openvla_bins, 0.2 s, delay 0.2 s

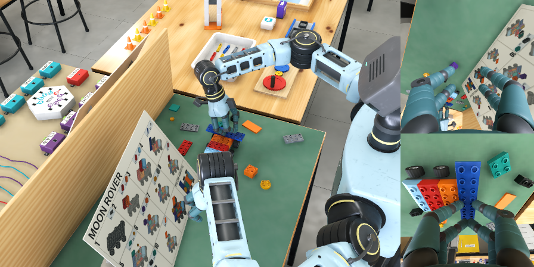R 96 -14 1419, 34 75 57, 41 -67 62, 13, tips 18 -14 130, 19 16 131, -19 6 128, -19 -5 127. L 22 183 1061, -4 51 86, -97 19 -16, 43, tips 19 30 131, 19 -29 131, -19 -30 131, -19 30 131. Base. Camera 1973, -3 -71 -71

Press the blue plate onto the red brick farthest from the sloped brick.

129 130 129 127 127 129 0 128 132 125 128 123 124 128 123 124 128 133 124 128 128 128 128 128 128 99 128 128 128 128 128 128 128 128 128 128 128 128 128 128 128
